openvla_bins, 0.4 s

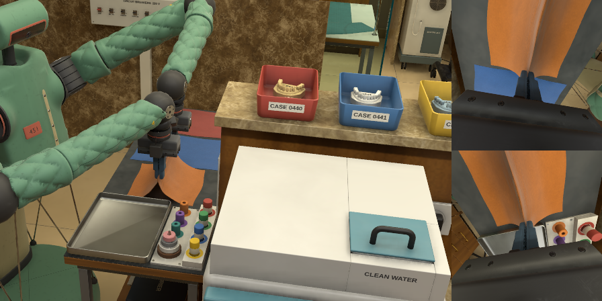R -188 67 1732, -4 87 49, 99 11 -12, 2. L -165 -8 1864, -4 87 49, -99 -11 12, 2. Base. Camera 998, 4 -87 -49

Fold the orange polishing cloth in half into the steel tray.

129 102 113 128 128 128 1 129 102 113 128 128 128 0 128 128 128
